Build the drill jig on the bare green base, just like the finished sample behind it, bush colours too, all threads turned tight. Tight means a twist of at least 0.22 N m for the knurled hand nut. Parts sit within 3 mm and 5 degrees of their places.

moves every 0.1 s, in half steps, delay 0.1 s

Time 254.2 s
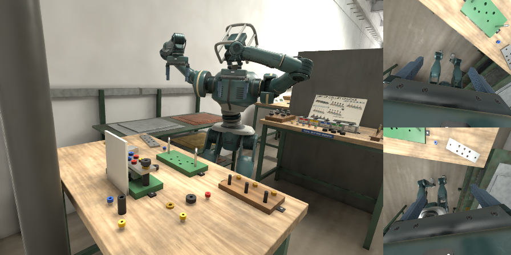C515 R478510551500600501409499542110e455467621 L547525495500600500409500542110e619490488

hold
B503501498
B510503493
B521505487
B532508480
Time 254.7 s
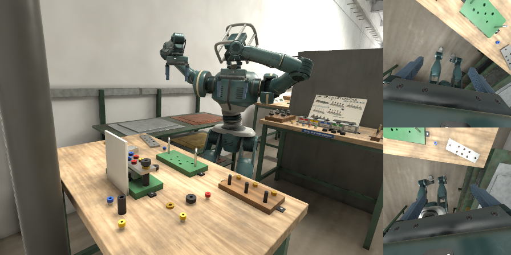C515 R478510550500600500410499543110e455467621 L546524493500600500410500543110e618490486

B542510474
B551512469
B557513465
B562514461
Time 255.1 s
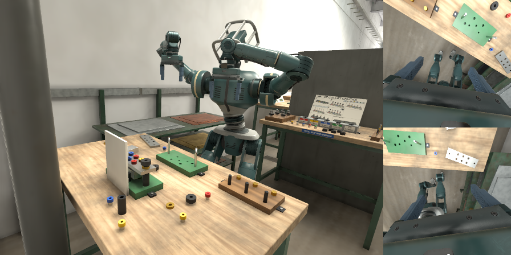C515 R470510539500600500413499550110e454467612 L534524476500600500413500550110e607490466

B566514459
B568515458
B567515458
B565514459
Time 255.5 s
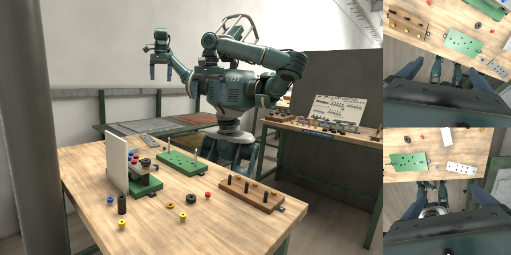C515 R457510524500600500420500560110e450467599 L512525454500600500420500560110e584490436

B561513462
B556513465
B549512469
B540510475
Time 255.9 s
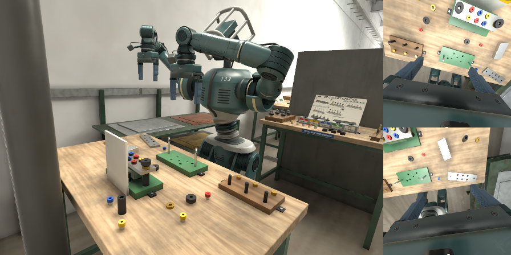C515 R444510512500600501427500568110e445467587 L491525436500600500427500568110e560490410

B530507481
B520504487
B510502494
hold
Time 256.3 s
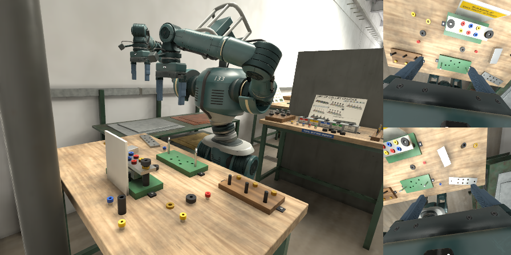C515 R437510507500600501431499572110e441467581 L480525429500600500431500572110e546490397

hold
hold
hold
hold
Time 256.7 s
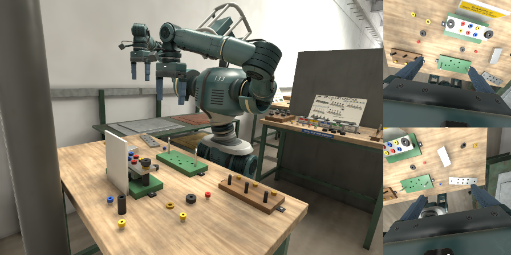C515 R437510507500600501430499572110e441467581 L481524429500600500431500572110e545490396

hold
hold
L524520502501498497460e525494493
L549542502504494494460e548500485
L573558502508492493460e562520476
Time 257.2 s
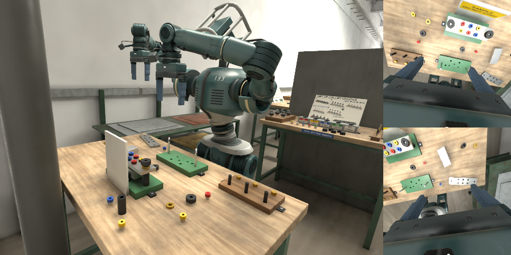C515 R437510507500600501430500572110e441467580 L482526429500600500430500572106e547489396

L582564503510492492460e565534475
L584570504510492492460e570536477
L582568505508492493460e570538482
L584568504509492490460
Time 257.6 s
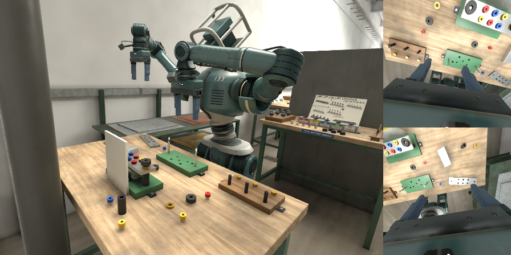C515 R437510507500600501430500572110e441467580 L498539429505600506426499567070e561495391

L584568504509490490500
L584570504510490492500
L582568505510492492500
L584568504510492492500
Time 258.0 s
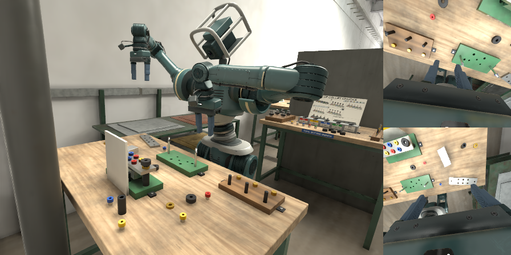C515 R437510507500600501430500572110e441467580 L516554430510599513422500562034e576504388

L582568505510492492500
L584568504510492492500
L582568505508492493500
L580570505508490493500
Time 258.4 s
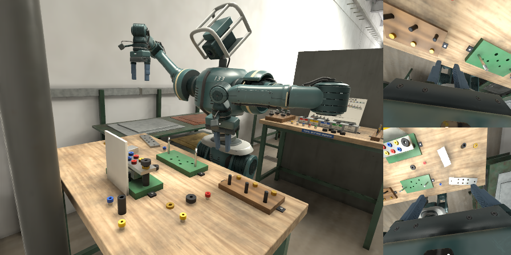C515 R437510507500600501430500572110e441467580 L533569431514597521418500557030e594513391

L573570504509492495500
L554566502509494495500
L532556501505496496500
L513538502
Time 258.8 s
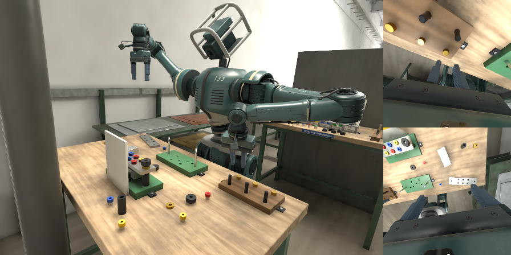C515 R437510507500600501430500572110e441467580 L548583431517594528415500552030e610518398

L504520501
L500508500500500500500
hold
hold
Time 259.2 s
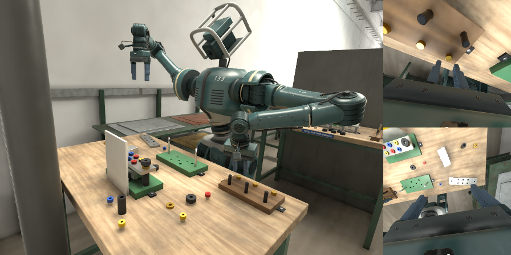C515 R437510507500600501430499572110e441467580 L550589432518594529414500552030e611519398

L500500500
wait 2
L497512499
L497524497
L497526499
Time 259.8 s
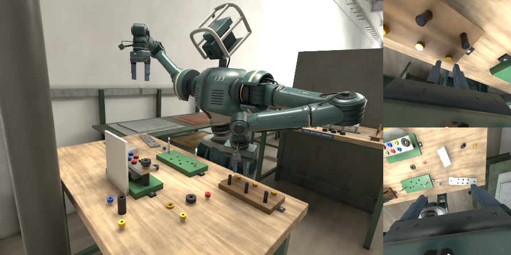C515 R437510507500600501430499572110e441467580 L550591431518594529414500552030e610519398

L498522501
hold
L500504500
hold
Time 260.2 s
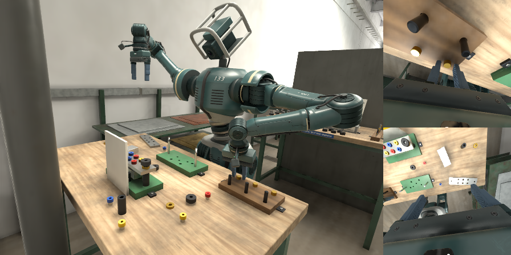C515 R437510507500600501430499572110e441467580 L549594431518594529414500552030e609520397

L500500500500498500470
L500500500
L500500500500500500500
hold
hold
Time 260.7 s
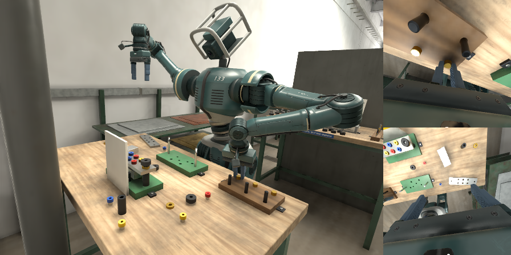C515 R437510507500600501430499572110e441467580 L549594431517594529414500551017e609520397

hold
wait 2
L500470500504500499500
L499438503507500495500
L486418514514500491500
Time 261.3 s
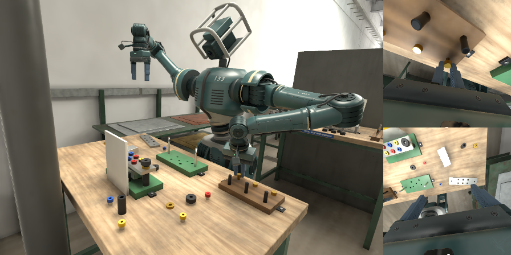C515 R437510507500600501430499572110e441467580 L549590431518593531414500551017e609520397

L470416530521500486500
L444436545516500490500e418486459
L425464556507500495500e393490455
L414490562e375498459
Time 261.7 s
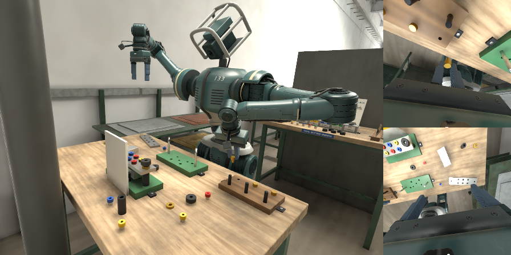C515 R437510507500600501430499572110e441467580 L541575438524589540414500551017e601517393

L411504566501500502500e369502470
L411512566499500503500e367506484
L410512564497500503500
L408512564496498506500
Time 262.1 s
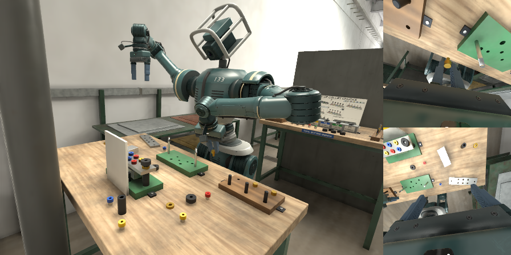C515 R437510507500600501431499572110e441467580 L523576452525589539415501552017e573518387

L408514564494498506500
L408512564494500506500
L408512562494500506500e382500540
L409516562492498507500
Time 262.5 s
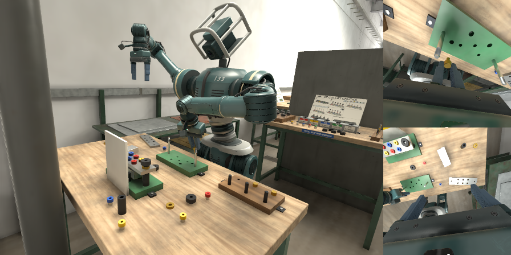C515 R437510507500600501430499572110e441467580 L505579465522591535415501552017e546520391

L413522560492498507500
L434532547494500506500
L457538528495500504500
L479532512
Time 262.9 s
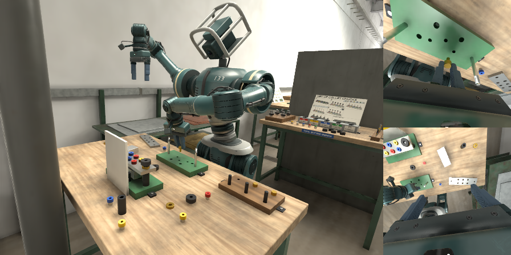C515 R437510507500600501430499572110e441467580 L489584476519594530414500552017e526521401

L492520503
L498510501
hold
hold
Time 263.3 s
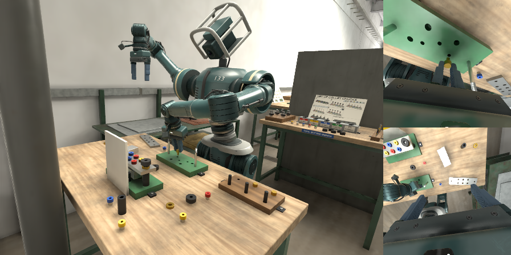C515 R437510507500600501430499572110e441467580 L487588477518594529414500551017e524523404

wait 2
L497506499501500502500
L497510497
L497510499501500502500
L500508500
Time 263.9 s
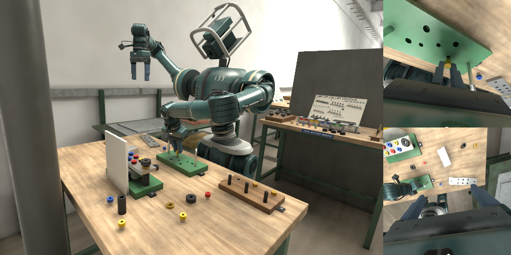C515 R437510507500600501430499572110e441467580 L487589477517594530414499551017e524524404

L500508500
L500512500
L500518500
L500524500
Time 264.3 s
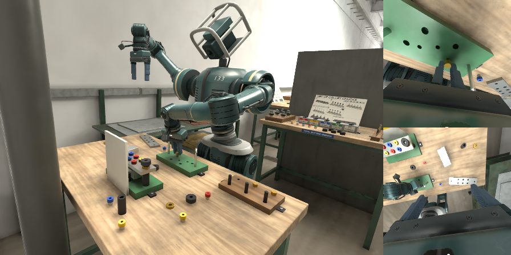C515 R437510507500600501430499572110e441467580 L487591477517594530414499551017e524525404

L500518500
hold
hold
L500504500500500500510
L500504500500500500508
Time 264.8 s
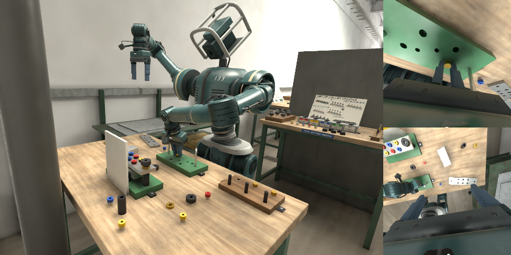C515 R437510507500600501430499572110e441467580 L487594477517594530414499551017e524527404

hold
hold
hold
hold
L500470500500498500500
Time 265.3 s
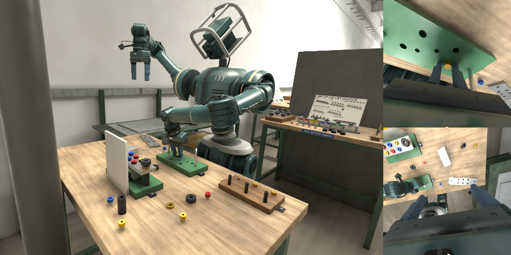C515 R437510507500600501430499572110e441467580 L487594477517594530414499551025e524527404

L500436500500498500505
L506412494500496500500
L520406484500494500500
L543422466500492500500e549450466
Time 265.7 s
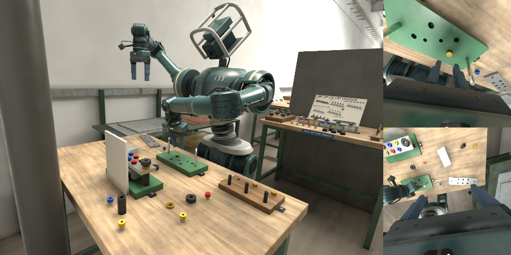C515 R437510507500600501430500572110e441467580 L488581476516594530413499549030e525521402

L563448450499492498500
L579480440499492498500
L584502436499494498500
L585512436500494500500
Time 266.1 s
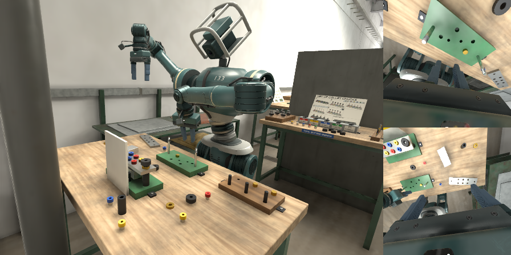C515 R437510507500600501430500572110e441467580 L501571466514594530410499544030e539514394

L585516434502494499500
L585518434501492497500e631506481
L585518436499492498500e634500495
L585516436497494499500
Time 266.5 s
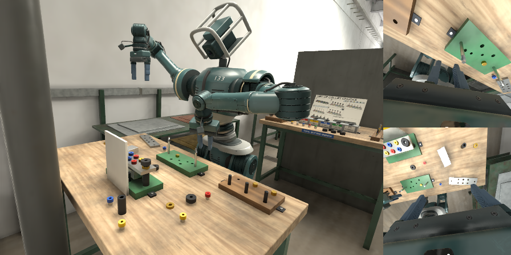C515 R437510507500600501431500572110e441467580 L519575452512594532408499539030e566516387

L585516434499494498500
L585516434499494498500
L585518434499494498500
L583518435499492498500
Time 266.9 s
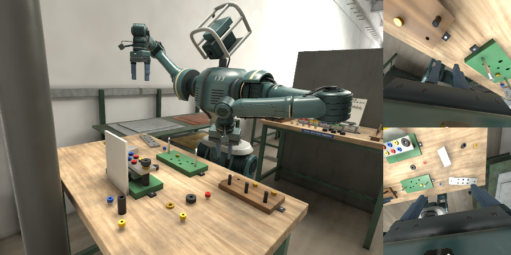C515 R437510507500600501430500572110e441467580 L537578438511594532406499535030e596516391

L585518434499492498500
L585520434499494498500
L579524436499494498500
L560534453499494498500
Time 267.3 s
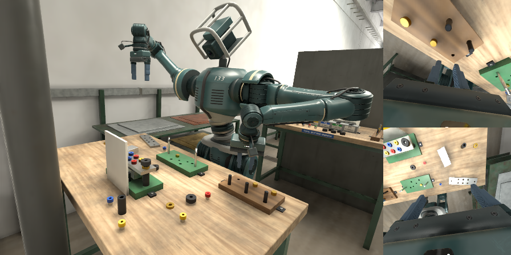C515 R437510507500600501430500572110e441467580 L554582424509594533405499530030e620517405

L536540470
L516532486
L504518494
L500508500
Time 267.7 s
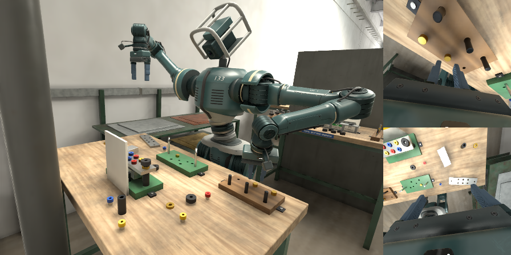C515 R437510507500600501430499572110e441467580 L561589419509594533404500528030e627516411

hold
L499502498
hold
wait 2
L501510502
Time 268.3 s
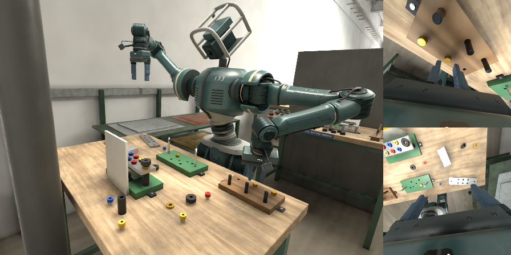C515 R437510507500600501430499572110e441467580 L561590418509594533404500528030e627516410

L501522504498500501500
L501524502
L501518502
L500510500
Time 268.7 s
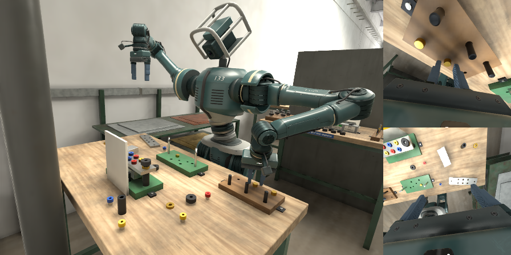C515 R437510507500600501430499572110e441467580 L561593419509594532404500528030e626516410

hold
hold
L500500500500500500470
hold
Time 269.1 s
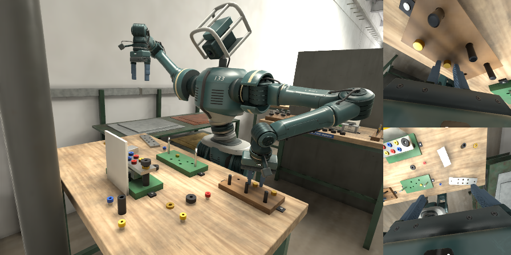C515 R437510507500600501430499572110e441467580 L561594419509594532404500528029e626516409

hold
hold
hold
hold
L500476500
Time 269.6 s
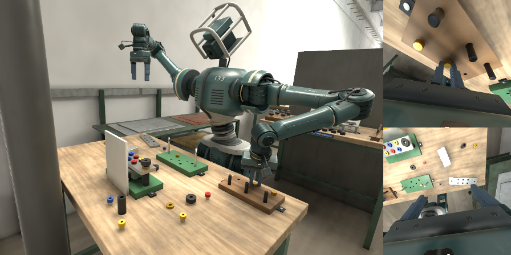C515 R437510507500600501430499572110e441467580 L561594419509594532404500528017e626516409

L495454504
L471444519
L443446537
L424454548
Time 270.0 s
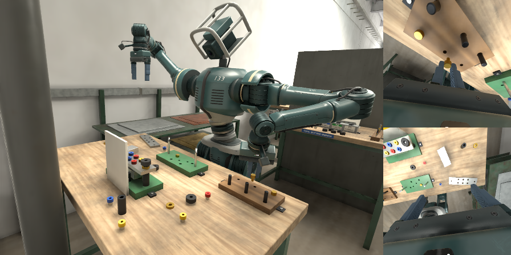C515 R437510507500600501430499572110e441467580 L557585421509594532404500528017e626516410

Re501500502 L414460556e415500433
L411464559e397494430
L411464559e386490436
L409466560e375488447
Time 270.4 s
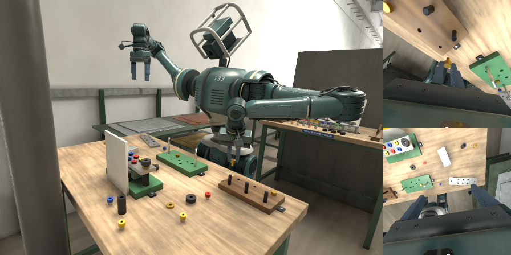C515 R437510507500600501430499572110e441467580 L539577433510594532404500528017e609516397

L409466560e370484457
L408466558e370480470
L408466558e371480482
L409466560e373478494
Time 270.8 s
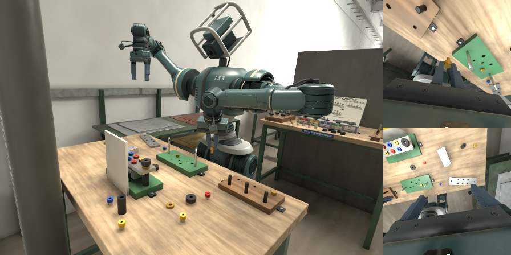C515 R437510507500600501430499572110e441466580 L521570446510594532404501528017e581513388

L409466560e377478505
L409468560e379480517
L409478560e386486526
L416510555e398502530
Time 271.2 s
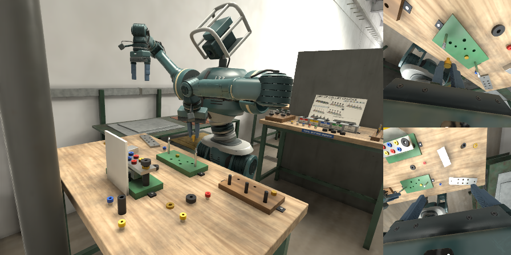C515 R437510507500600501430499572110e441467580 L502563459510594532404501528017e554508389

L427546547e413524531
L455582529503498501500e446542521
L481600511
L496596501
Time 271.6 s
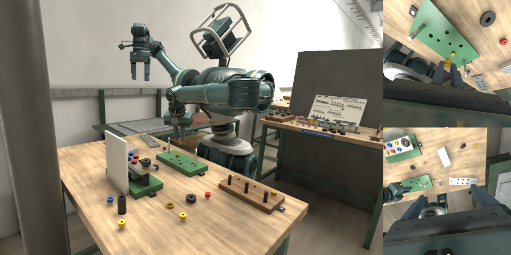C515 R437510507500600501430499572110e441466580 L489574467510594533404501527017e536512396

L499576498
L502546499
L502522499
L502510499
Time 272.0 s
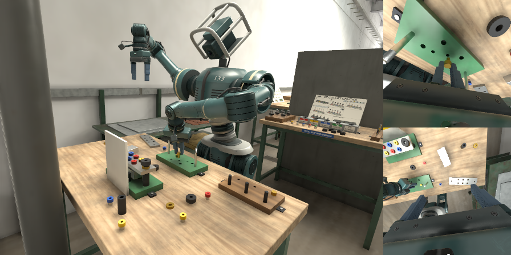C515 R437510507500600501430499572110e441467580 L489587467509594533404500527017e534521396

hold
L499502498
hold
hold
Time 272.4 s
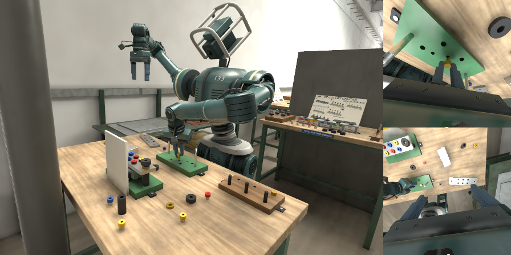C515 R437510507500600501430499572110e441467580 L489588467509594533404500527017e535521396

hold
L501502502
L501506502
L501506502
L500506500
L500508500
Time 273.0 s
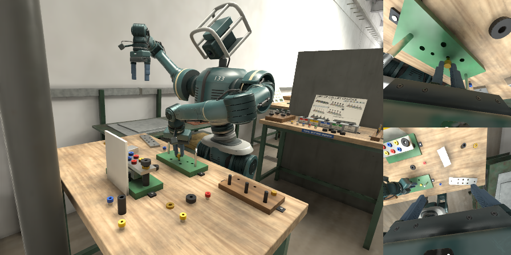C515 R437510507500600501430499572110e441467580 L489589467509594533404500527017e534522396

L500512500499500498500
L501518502
L500526500
L500518500
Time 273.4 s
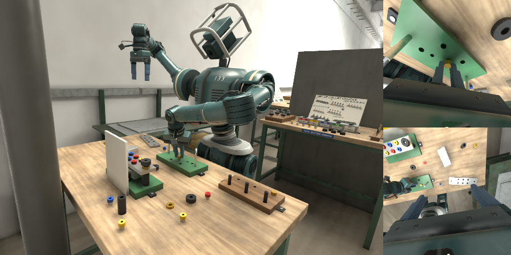C515 R437510507500600501430499572110e441467580 L489592468510594533404501527017e534523397

hold
hold
hold
L500502500500500500510
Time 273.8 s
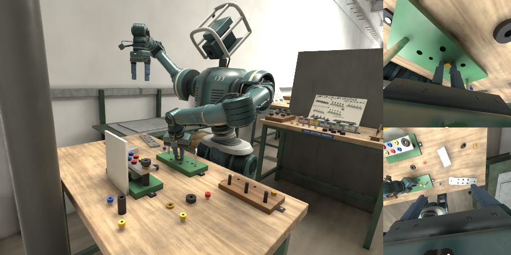C515 R437510507500600501430499572110e441467580 L489594468510594533404501527017e534524397

L500502500500500500508
hold
hold
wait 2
L500468500
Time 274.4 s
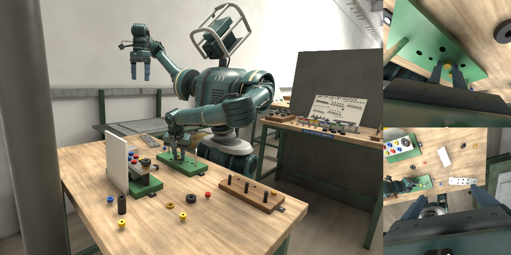C515 R437510507500600501430499572110e441467580 L489594468510594533404501527025e534525397

L499432498502498499505
L503404497506496500500e517446488
L511396494508494499500e526448484
L531404480508494497500
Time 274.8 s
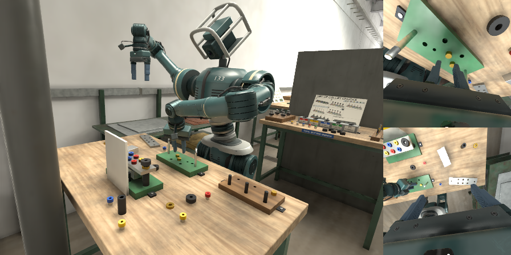C515 R437510507500600501431499572110e441467580 L489582467510593535403500526030e536518396

L555426464506494498500
L577464447506492498500
L589494439506492498500
L592514436506494498500
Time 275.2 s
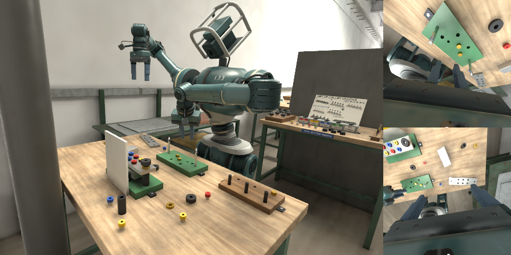C515 R437510507500600501430500572110e441466581 L499566460508592539402500521030e551512390

L592520436504494499500
L592522436501494497500
L592522436499494498500
L592524436497494499500
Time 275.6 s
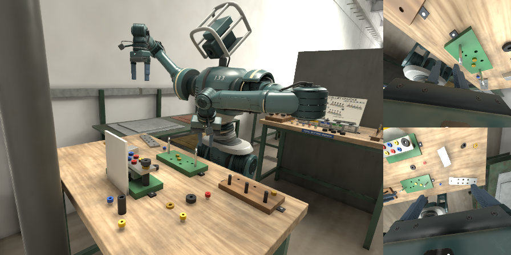C515 R437510507500600501430500572110e441466581 L518570447506590542401500516030e580515388

L592524436496494499500
L591524434496494499500
L591522434493494498500
L592524431487494498500
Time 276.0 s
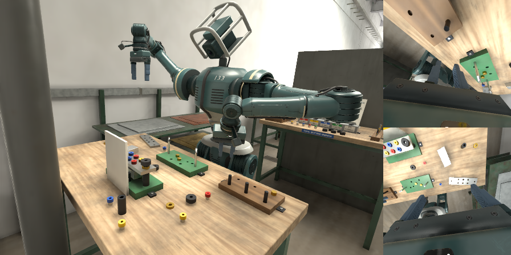C515 R437510507500600501430500572110e441466581 L537574433504591541401499511030e608516396

L590524430483494500500e594498579
Re501504497 L589524428475494500500e585504584
L589524428466494501500
L582526433462494501500
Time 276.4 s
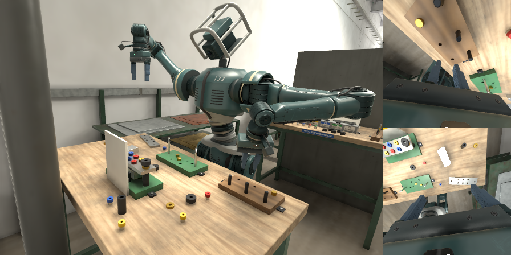C515 R437510507500600501431500572110e441467580 L556579418502595530400500506030e629516413

L572530439461496499500
L552534454468496499500
Re499500498 L532538470478498499500e518498532
L514530486487498500500
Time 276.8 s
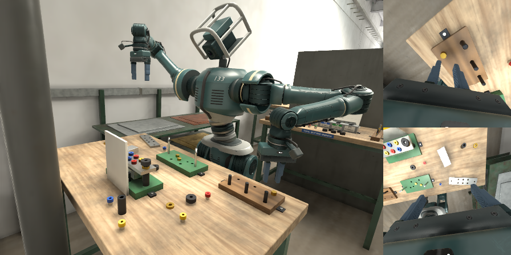C515 R437510507500600501431499572110e441467580 L571585406500600505400500502030e640515428

L504518494
L500508500
L498504501
hold
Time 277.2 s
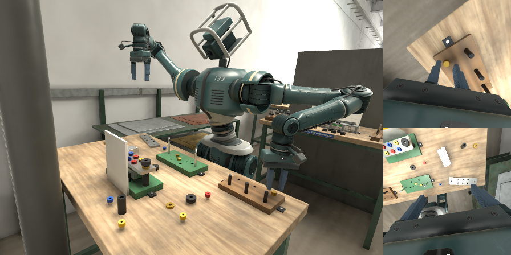C515 R437510507500600501430499572110e441467580 L573590404500600500400500501030e640515430

hold
hold
L501512504
L504524505500502500500
